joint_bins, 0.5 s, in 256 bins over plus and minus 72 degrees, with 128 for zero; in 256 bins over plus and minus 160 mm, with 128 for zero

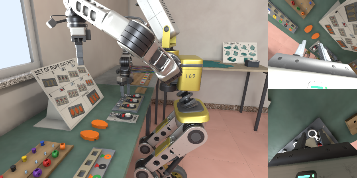R joints 108 36 -113 133 -88 72 -54, 294 -109 30, 0 0 -100, -54 -84 0, 44. L joints 143 57 -112 90 -61 113 60, 390 330 313, 0 0 -100, 44 -90 0, 44. Torso joints 287. Base. Camera 104 984 425, 12 -94 -31, -99 -12 0

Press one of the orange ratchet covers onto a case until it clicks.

135 137 137 114 144 140 96 102 128 128 128 128 128 128 128 102 128 128 128 128
